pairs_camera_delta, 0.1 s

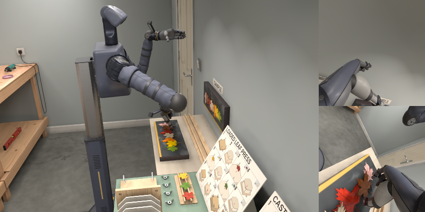R 60 116 1854, 38 81 45, -32 -35 88, 39, tips 15 9 125, 15 84 125, 6 43 74, -10 40 65, -21 39 59. L 106 -448 1861, 45 50 -74, -86 47 -20, 96, tips 15 12 123, 21 -106 124, 4 -106 125, -13 -107 122, -28 -104 102. Camera 857, -5 -93 -37

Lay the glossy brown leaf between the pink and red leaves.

R: position x=+2 y=-19 z=-15 rotation rx=+0.5 ry=+1.0 rz=-1.1 thumb thumb_x=+0 thumb_y=+0 thumb_z=+0 index index_x=+0 index_y=+0 index_z=+0 middle middle_x=+0 middle_y=+0 middle_z=+0 ring ring_x=+0 ring_y=+0 ring_z=+0 little little_x=-1 little_y=+0 little_z=+0 | L: position x=+0 y=+0 z=+0
